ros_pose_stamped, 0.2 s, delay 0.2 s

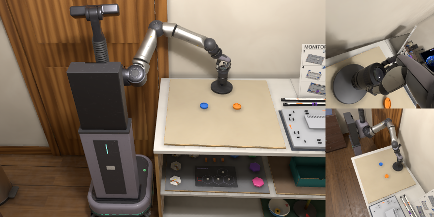R 252 -634 146, 0 0 -100, 21 -98 0, 35, tips 12 7 104, 13 72 105, 5 38 53, -9 36 47. Base. Camera -1313 -383 1174, 76 5 -64, 4 -100 -3
pose: {position: {x: 0.2521, y: -0.6341, z: 0.1456}, orientation: {x: -0.994, y: -0.105, z: 0.002, w: 0.001}}
gripper: {position: 0.0349}
thumb: {thumb_x: 0.0119, thumb_y: 0.0072, thumb_z: 0.1045}
index: {index_x: 0.0129, index_y: 0.0718, index_z: 0.1054}
middle: {middle_x: 0.0055, middle_y: 0.0375, middle_z: 0.0532}
ring: {ring_x: -0.0085, ring_y: 0.0359, ring_z: 0.0469}
base: {forward: 0.0000, left: 0.0000, turn_left: 0.000}

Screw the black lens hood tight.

pose: {position: {x: 0.2519, y: -0.6336, z: 0.1470}, orientation: {x: -0.962, y: -0.273, z: 0.002, w: 0.001}}
gripper: {position: 0.0399}
thumb: {thumb_x: 0.0112, thumb_y: 0.0032, thumb_z: 0.1044}
index: {index_x: 0.0126, index_y: 0.0758, index_z: 0.1053}
middle: {middle_x: 0.0055, middle_y: 0.0376, middle_z: 0.0532}
ring: {ring_x: -0.0085, ring_y: 0.0359, ring_z: 0.0479}
base: {forward: 0.0001, left: 0.0000, turn_left: 0.000}
